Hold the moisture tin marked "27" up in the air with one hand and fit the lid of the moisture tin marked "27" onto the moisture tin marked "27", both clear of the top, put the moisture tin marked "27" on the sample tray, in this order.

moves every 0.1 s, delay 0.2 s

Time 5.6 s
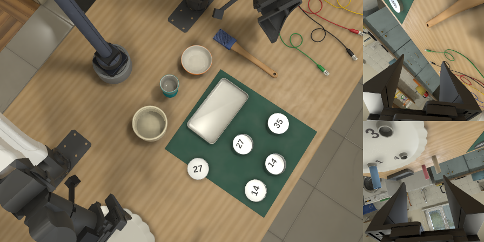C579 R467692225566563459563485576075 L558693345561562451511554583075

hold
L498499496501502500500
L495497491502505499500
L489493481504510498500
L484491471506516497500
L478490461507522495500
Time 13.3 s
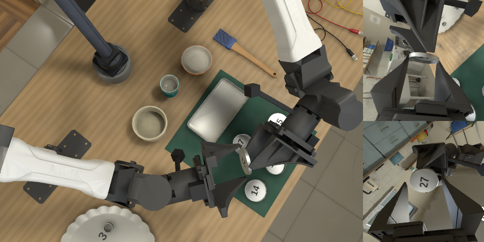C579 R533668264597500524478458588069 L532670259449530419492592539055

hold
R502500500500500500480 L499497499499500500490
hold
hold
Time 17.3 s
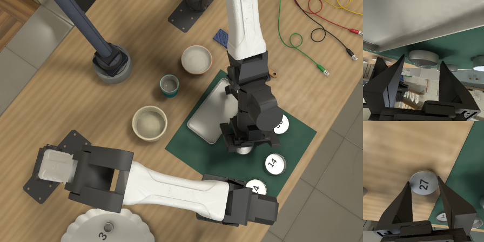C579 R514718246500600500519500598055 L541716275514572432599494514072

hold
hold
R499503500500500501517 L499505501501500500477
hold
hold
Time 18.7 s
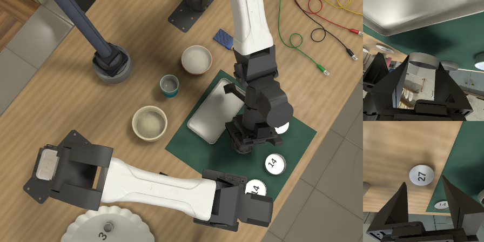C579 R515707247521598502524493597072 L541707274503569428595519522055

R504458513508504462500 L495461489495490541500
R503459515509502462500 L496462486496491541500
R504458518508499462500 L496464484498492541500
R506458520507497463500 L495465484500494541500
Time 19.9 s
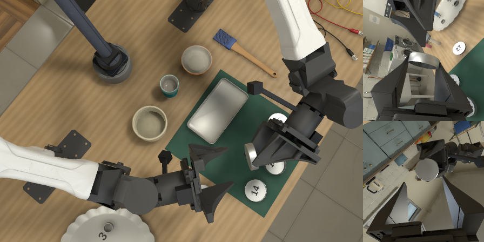C579 R528667262597501523479457588072 L533670259449530420492592539055

L498500500500500500500
hold
hold
R506501503498501497497
R510503505495502495500
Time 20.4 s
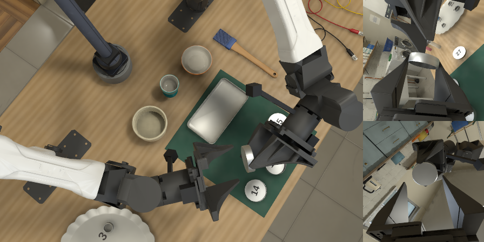C579 R529667262597500523479456588072 L532670259448529420491591539055

R512502506494502494500
R511500504495502495500
R509499503497502496500
R507499502498501497500
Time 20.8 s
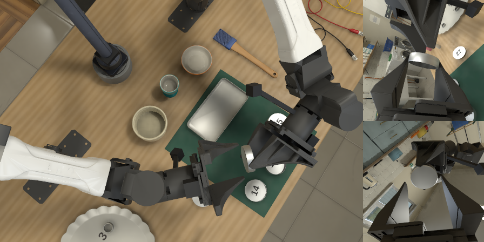C579 R532667264598495521478463590069 L532670259448529420491591539055

hold
hold
hold
R502497500499501499480
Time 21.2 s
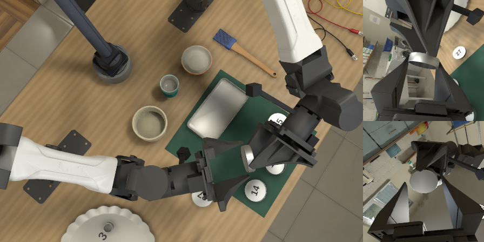C579 R534667265598493520478465591069 L532670259448529420491591539055

hold
hold
R501497499500500499491
L499498500500500500520
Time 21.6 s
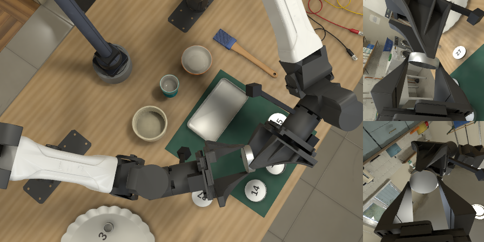C579 R534667265598493520479466592054 L532670259448530420491591539055

hold
hold
L498498500
R497498499 L501499501
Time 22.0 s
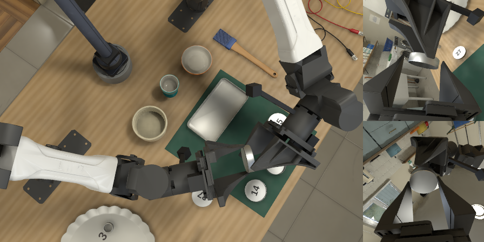C579 R534667265598493520479466592054 L532670259448530420491591540075

R489499496500499500500 L507500502
R478499490500501500500 L512504503499501495500
R469496480500506500500 L520511503499500486500
R465493472500510500500 L513520501498500475500
R463491468501512500500 L495528498498501467500
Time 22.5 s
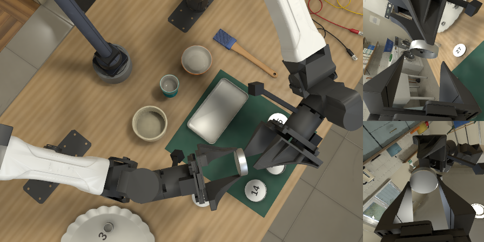C579 R527667260598493517482466592054 L536672260451533419498592538075

R463492465501513501500 L482531495498503462500
R463493465501513501500 L474529494498505459500
R465493465500513501500 L473525492499507458500
R466493465500513501500 L474525491500508458500
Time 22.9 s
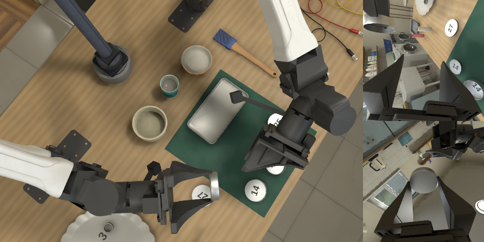C579 R513662247600493500498466594054 L531684258468551420544582535075

R470492467501512501500 L476526489501509458500
R474490470501510500500 L477529488502510458500
R480491477500508499500 L480527486503511459500
R486492484500506499500 L482529487504510462500
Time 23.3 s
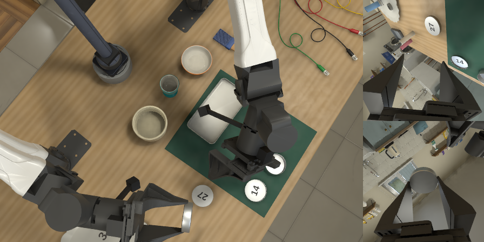C579 R501659233598493483514465593054 L521694254493564423586543528075

R492493492 L485528487505509468500
L488523488504507476500
L490515489502505485500
L494508492500502493500
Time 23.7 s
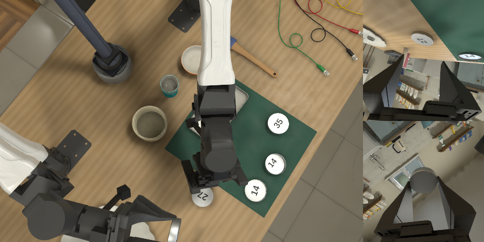C579 R497658229597493478519465592054 L515705249513568427598500518075

R499497500 L496504493
hold
hold
hold
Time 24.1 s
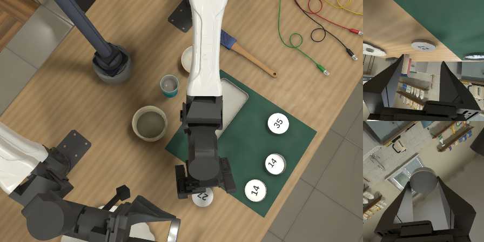C579 R497657229597493478519466592054 L513707247516567427599494516075

L500507492499501500500
L501513486
L499520487499501500500
L500521491
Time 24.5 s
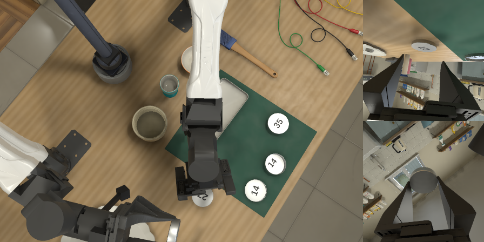C579 R497657229597493478519466592054 L514709245515567427599494515075

L500517495499501501500
L500512497
L501509499
hold
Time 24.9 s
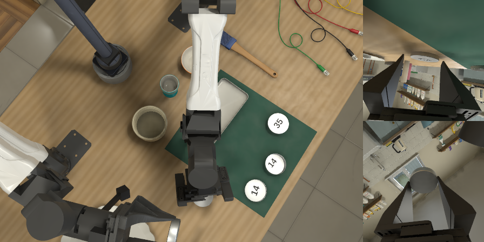C579 R497657229597493478519466592054 L513715243514566426599495515075

hold
L501505502
L501505502501500500492
hold
L502506502501500500492
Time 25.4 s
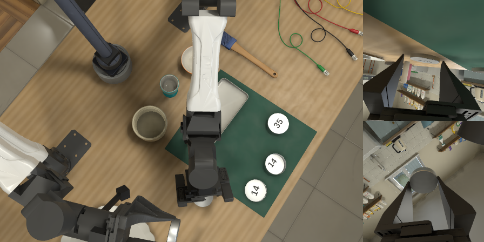C579 R497657229597493478519466592054 L513715242514565425599495515067

hold
L502506502501500500492
hold
L502506502501500500492
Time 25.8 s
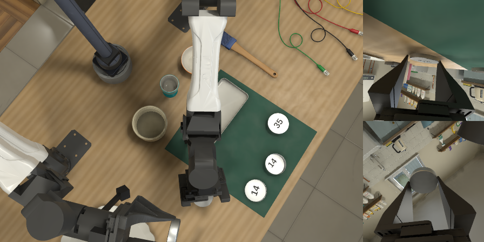C579 R497657229597493478519466592054 L513715242514565425599495515055

hold
L500504502
L501496501
L503487501500500502500
L503475502498498510500
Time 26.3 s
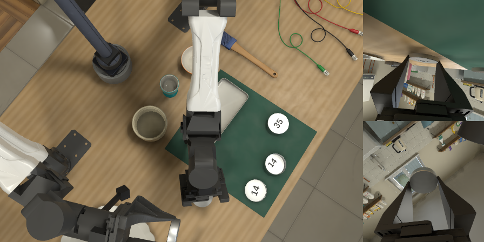C579 R497657229597493478519466592054 L513715242514565425599495515055

R501498501 L505464503496494521500
R505501506500498500500 L511456505495491531500
R510505511500496500500 L515454508495490537500
R519508522500493500500 L520457513495490539500
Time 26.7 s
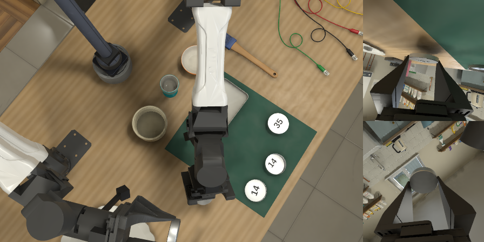C579 R497657229597493478518466592054 L515707244506566425597514520055

R526511530500490500500 L522459515496490540500
R531511535500488500500 L525462517497492540500
R533509536500487500500 L527465519498493539500
R535508538499486500500 L529468521499494539500
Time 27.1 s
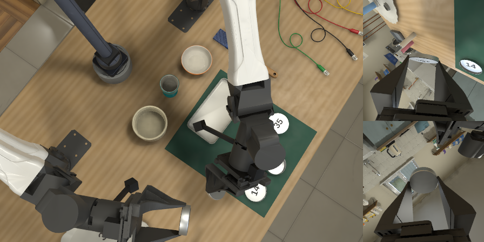C579 R505660239599493489508465594054 L523691248483558420572563530055

R537507538499486499500 L529470521500495539500
R537506537499486499500 L528469520500497535500
R537506535499487499500 L524470518500498531500
R534505529500490499500 L517474515500499522500
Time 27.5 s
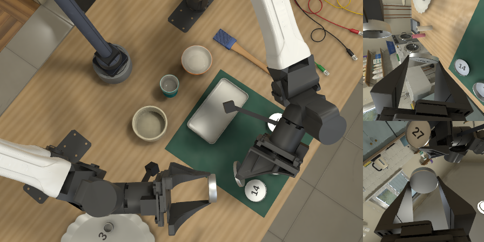C579 R517664252600493505493465593054 L533681255464544418534588533055

R530505521500494499500 L510478512500500514500
R522503513 L501487506
R516500508 L494493501500500502500
L496495501
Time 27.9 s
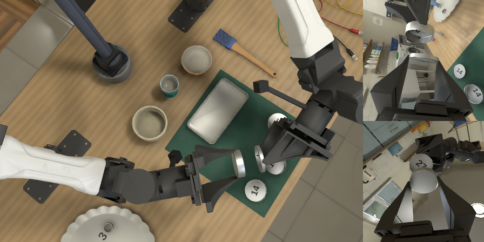C579 R532667264598493519479465592054 L540670261453530417503594533055

R504498501
hold
hold
L496495501
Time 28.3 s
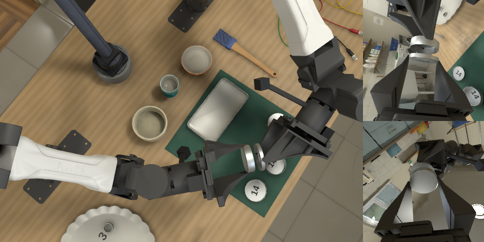C579 R534667265598493520479465591054 L539670261453530417502594534055

L493494501
L492495500
L492497499
L493498499
